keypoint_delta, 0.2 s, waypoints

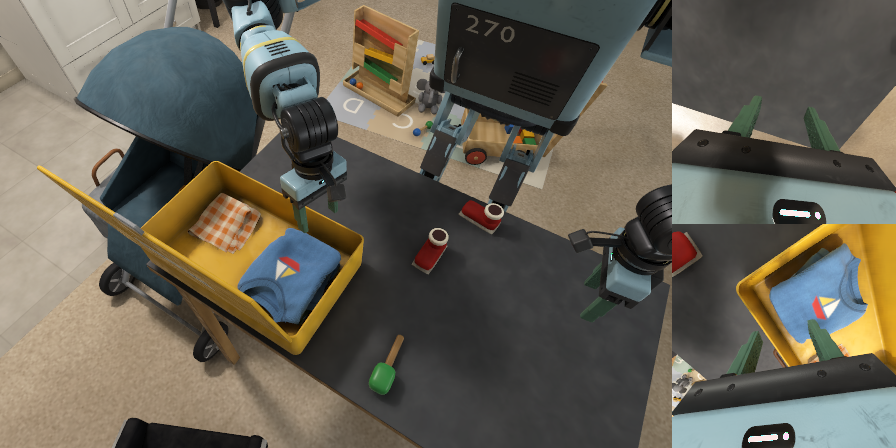R -33 650 468, 4 99 -11, -75 -4 -66, 64. L 434 655 300, -5 100 -8, 44 9 89, 60. Base. Camera 806, 0 82 57, 100 0 0

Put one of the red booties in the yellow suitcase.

R531498515503500494505498492 L500500500500500500500500500 B500500500
